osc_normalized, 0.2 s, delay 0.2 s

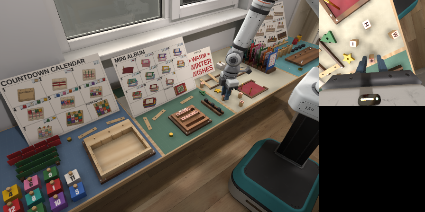R 209 -389 772, 0 -1 -100, 56 83 -1, 30. Base. Camera 1018 -24 1416, -51 -56 -65, -72 69 -3

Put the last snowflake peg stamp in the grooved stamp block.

[-0.001, -0.001, -0.002, 0.000, 0.000, 0.000, 0.88, 0.000, 0.000, 0.000]
